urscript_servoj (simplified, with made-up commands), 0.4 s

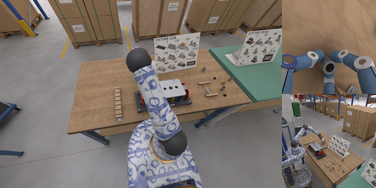R joints -22 49 -26 93 39 20 52, 673 19 23, 42 -6 -90, 19 -97 15, 12, tips 0 -17 146, 9 4 145, -13 8 146. Torso joints 522. Base. Camera 9 139 714, 54 -10 -83, -18 -98 0
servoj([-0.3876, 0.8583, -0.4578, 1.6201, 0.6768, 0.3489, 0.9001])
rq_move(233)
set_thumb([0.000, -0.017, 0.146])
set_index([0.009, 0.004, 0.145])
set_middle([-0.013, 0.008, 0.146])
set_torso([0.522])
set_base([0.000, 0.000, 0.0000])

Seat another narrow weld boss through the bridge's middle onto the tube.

servoj([-0.3830, 0.8627, -0.4516, 1.6190, 0.6787, 0.3434, 0.8974])
rq_move(255)
set_thumb([-0.001, -0.003, 0.138])
set_index([0.008, 0.003, 0.144])
set_middle([-0.002, -0.008, 0.137])
set_base([0.000, 0.000, -0.0001])
